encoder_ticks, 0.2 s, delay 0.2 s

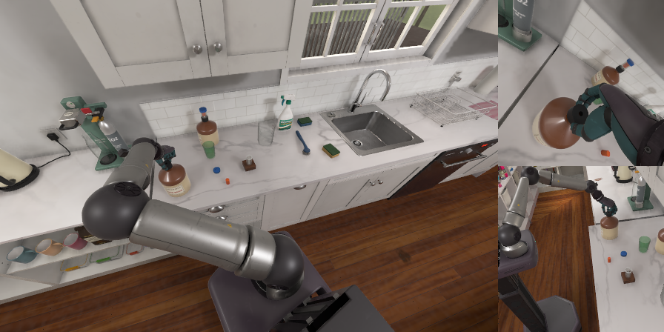R joints -51 61 -54 77 32 33 29, 680 166 196, -1 1 -100, 91 -41 -1, 33, tips 16 22 124, 24 71 125, 6 70 124, -10 43 56, -22 42 51. Torso joints 862. Base. Camera 7 117 834, 56 -33 -76, -51 -86 0
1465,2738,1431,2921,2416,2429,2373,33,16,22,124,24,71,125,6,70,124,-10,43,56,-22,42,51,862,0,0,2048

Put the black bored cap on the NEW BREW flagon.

1496,2940,1237,2604,2408,2931,2999,19,16,37,120,23,64,124,6,65,123,-10,43,56,-22,42,50,862,0,0,2048
